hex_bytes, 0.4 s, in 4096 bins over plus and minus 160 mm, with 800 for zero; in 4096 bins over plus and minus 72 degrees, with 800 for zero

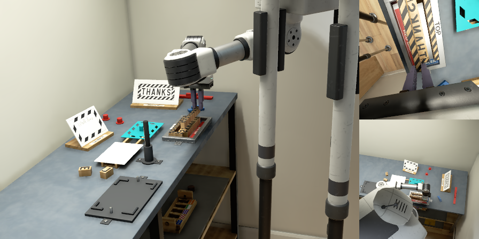R 28 607 1657, -1 100 0, -93 0 36, 13. Base. Camera 681, -2 37 93, 100 6 0

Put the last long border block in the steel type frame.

72C75788F8077FF7E3FFF800800800
